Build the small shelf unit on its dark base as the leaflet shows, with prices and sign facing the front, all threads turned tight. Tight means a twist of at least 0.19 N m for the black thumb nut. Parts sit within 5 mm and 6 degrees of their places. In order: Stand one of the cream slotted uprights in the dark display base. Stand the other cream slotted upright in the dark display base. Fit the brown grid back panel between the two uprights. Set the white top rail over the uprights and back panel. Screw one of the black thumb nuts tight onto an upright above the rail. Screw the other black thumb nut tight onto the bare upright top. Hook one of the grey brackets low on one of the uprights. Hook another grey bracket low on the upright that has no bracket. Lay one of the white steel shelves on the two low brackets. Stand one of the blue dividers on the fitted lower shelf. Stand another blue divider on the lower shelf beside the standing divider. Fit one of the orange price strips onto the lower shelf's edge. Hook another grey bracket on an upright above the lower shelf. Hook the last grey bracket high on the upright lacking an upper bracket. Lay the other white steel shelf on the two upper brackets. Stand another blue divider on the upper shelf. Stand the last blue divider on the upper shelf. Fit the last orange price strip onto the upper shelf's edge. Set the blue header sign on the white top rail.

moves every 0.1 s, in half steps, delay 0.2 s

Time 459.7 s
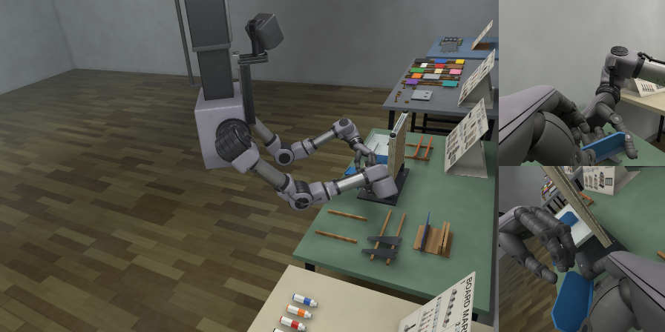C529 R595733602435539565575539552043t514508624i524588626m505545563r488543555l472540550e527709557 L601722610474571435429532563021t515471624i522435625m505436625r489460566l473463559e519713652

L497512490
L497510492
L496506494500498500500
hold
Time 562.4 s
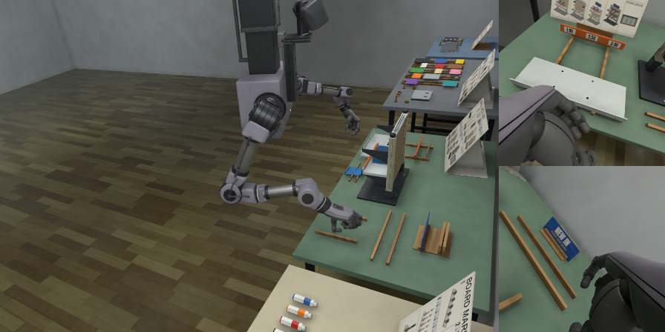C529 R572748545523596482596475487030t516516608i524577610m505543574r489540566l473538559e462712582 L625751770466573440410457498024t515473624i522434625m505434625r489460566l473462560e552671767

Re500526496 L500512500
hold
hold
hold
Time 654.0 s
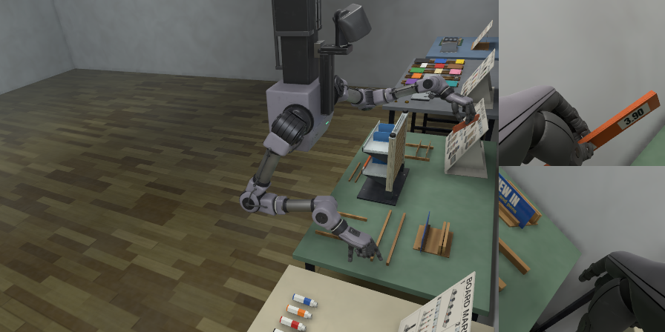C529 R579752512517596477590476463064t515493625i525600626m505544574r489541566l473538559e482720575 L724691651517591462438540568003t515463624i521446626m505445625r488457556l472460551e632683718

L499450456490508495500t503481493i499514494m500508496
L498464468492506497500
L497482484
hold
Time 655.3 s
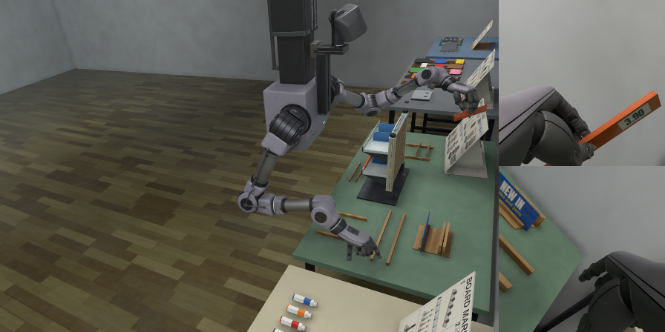C529 R578752515518596478591476466064t515493625i525600626m505544574r489541566l473538559e478720575 L718675643519586452444549567003t515464624i521446626m505446624r488457556l472460551e630686711

B442487550
B437486555
B433484558
B432484559
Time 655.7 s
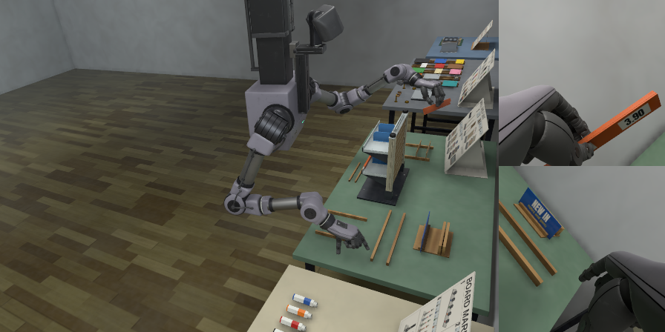C529 R570752526520596481594476478064t515493625i525600626m505544574r489541566l473538559e464720573 L692675672525586455436549559003t515464624i521446626m505446624r488457556l472460551e597686728

B433484558
B436485556
B440486551
B447488546
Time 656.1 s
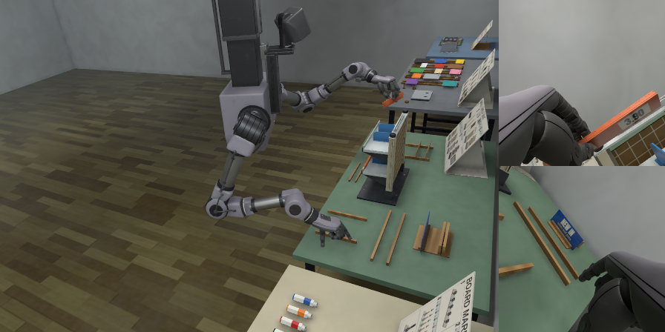C529 R557752540523596484597476494064t515493625i525600626m505544574r489541566l473538559e445720568 L653676705532586460427549547003t515464624i521446626m505446624r488457555l472460551e550686743

B455490539
B464492531
B472494524
B484497515
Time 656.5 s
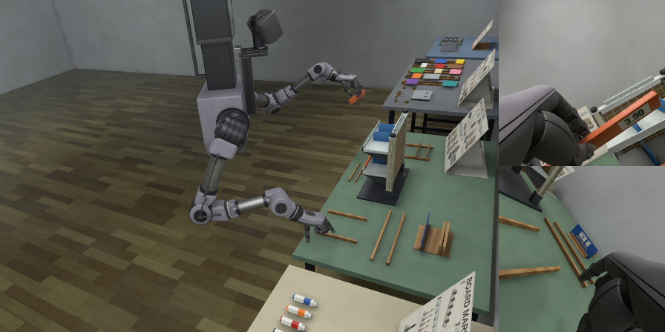C529 R544752549525596488597476508064t515493625i525600626m505544574r489541566l473538559e430720561 L616676726537586465421549537003t515464624i521446626m505446624r488457555l472460551e510686750

hold
hold
hold
hold
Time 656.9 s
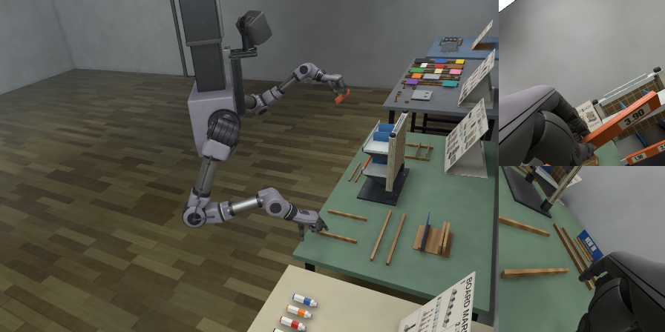C529 R540752552526596489596476513064t515493625i525600626m505544574r489541566l473538559e425720558 L603676732539586467419549532003t515464624i521446626m505446624r488457555l472460551e495686750

hold
hold
hold
L511504487
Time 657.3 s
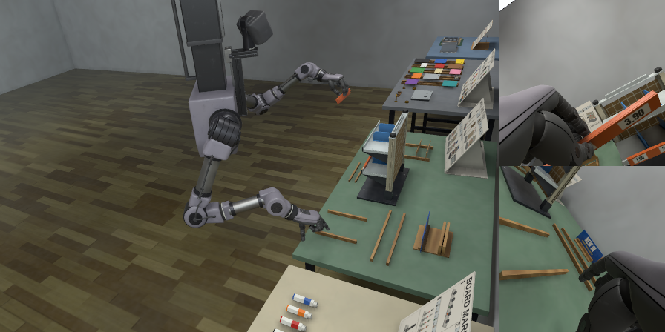C529 R541752552526596489596476513064t515493625i525600626m505544574r489541566l473538559e425720558 L604676732539586467419549533003t515464624i521446626m505446624r488457555l472460551e496686750

L522510471502502502500
L533518452504502504500
L540520441506502504500
L543526429508502507500
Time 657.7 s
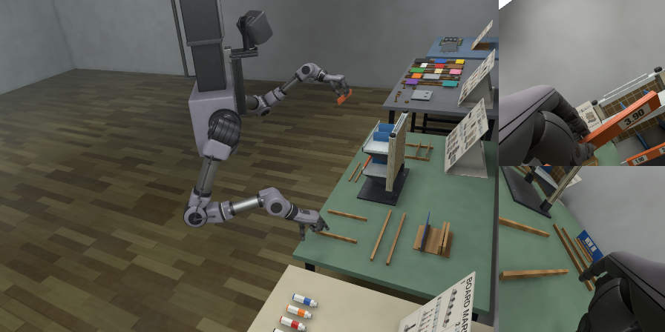C529 R541752552526596489596476513064t515493625i525600626m505544574r489541566l473538559e425720559 L606677729538586467419549533003t515464624i521446626m505446624r488457555l472460551e499688747

L544532419511504509500
L540536413513504513500
L534540412515504515500
L528540414517502515500
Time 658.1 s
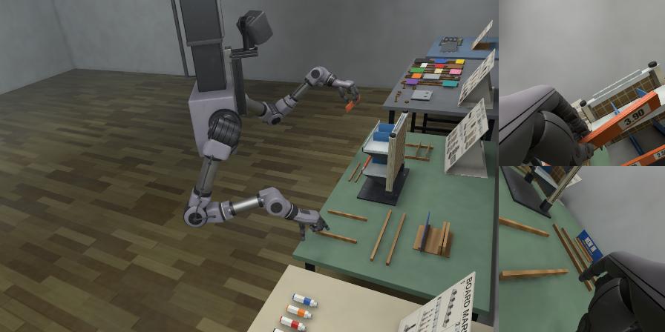C529 R541752552526596489596476513064t515493625i525600626m505544574r489541566l473538559e425720559 L615682715533590471418543537003t515464624i521446626m505446624r488457555l472460551e514695729

L524542411517502515500
L518542409517504517500
L514542411517504517500
L514536415515502515500
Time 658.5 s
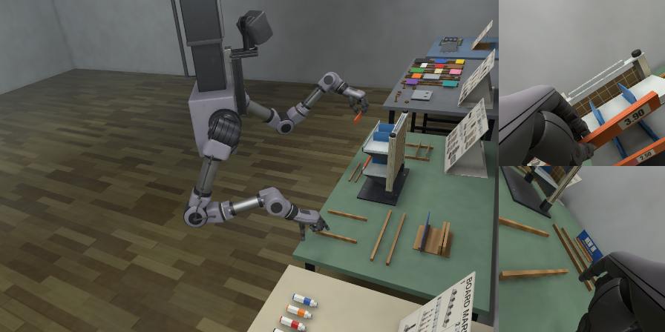C529 R541752552526596489596476513064t515493625i525600626m505544574r489541566l473538559e425720559 L621691697522595480415529543003t515464624i521446626m505446624r488457555l472460551e525698705

L511530425513502515500
L508522438511502513500
L503516456507500509500
L502508478504500504500
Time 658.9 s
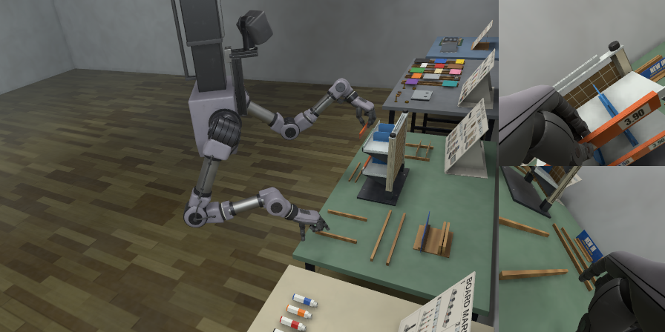C529 R541752552526596489596476513064t515493625i525600626m505544574r489541566l473538559e425720559 L623699679510599490413514548003t515464624i521446626m505446624r488457555l472460551e530696684

Lt504480493i499514494m500507497
L500500500
hold
L500500500
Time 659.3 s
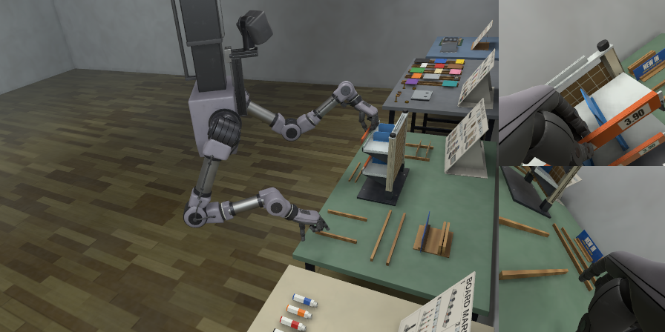C529 R541752552526596489596476513064t515493625i525600626m505544574r489541566l473538559e425720558 L623701673506600494413508548003t515464624i521446626m505446625r488457555l472460551e531694678

L504500500
L508500499
L510502497502500498500
L510502495
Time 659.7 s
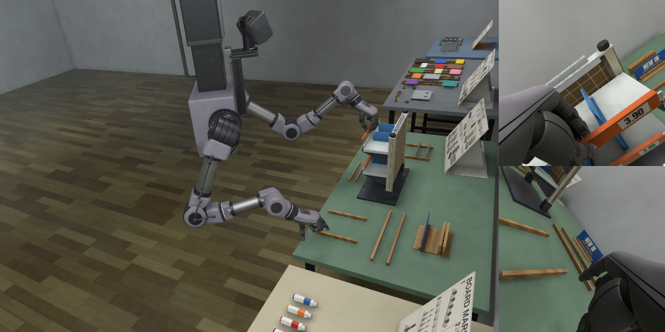C529 R541752552526596489596476513064t515493625i525600626m505544574r489541566l473538559e425720558 L623702673506600494413508548003t515464624i521446626m505446625r488457555l472460551e531694678

L510504495
L508504497
L506504498
L504506498
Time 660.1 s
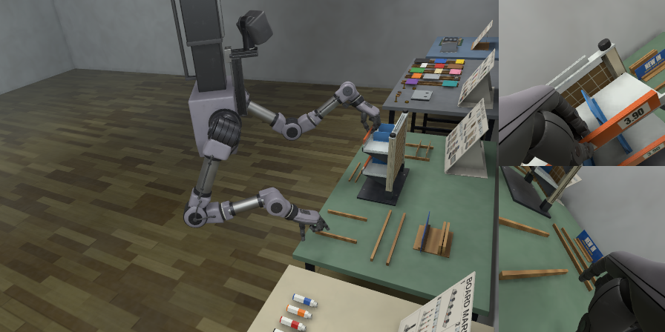C529 R541752552526596489596476513064t515493625i525600626m505544574r489541566l473538559e425720558 L626702672507600495413509549003t515464624i521446626m505446625r488457555l472460551e532693677

L502510500
L500510500
L500510500
L500512500
